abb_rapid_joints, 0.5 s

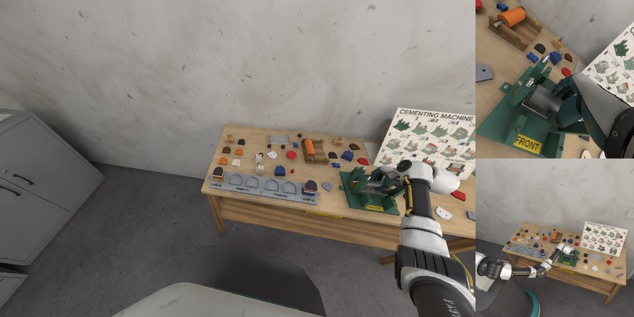R joints 33 36 61 42 -63 -19, 560 -518 72, 0 1 -100, 100 1 0, 33, tips 14 23 124, 22 70 125, 4 71 126, -13 71 122, -28 66 109. Torso joints 388. Base. Camera 77 8 687, 64 13 -76, 19 -98 -1
MoveAbsJ [32.9,35.6,61.4,41.7,-62.7,-19.1], vmax, fine, tool0;
g_MoveTo 33.2;
Set_thumb [14.0,22.5,124.2];
Set_index [21.6,70.4,125.3];
Set_middle [3.6,71.0,125.6];
Set_ring [-12.6,71.3,122.1];
Set_little [-27.7,66.1,109.1];
Set_torso [388.0];
Set_base [0.0,0.0,0.0];

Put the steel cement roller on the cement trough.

MoveAbsJ [33.1,35.1,59.3,42.0,-60.9,-20.5], vmax, fine, tool0;
g_MoveTo 18.2;
Set_thumb [18.0,64.5,106.2];
Set_index [20.6,48.2,118.3];
Set_middle [4.8,57.3,121.2];
Set_ring [-11.6,64.3,120.1];
Set_little [-27.4,64.0,108.7];
Set_base [-0.1,0.1,0.0];
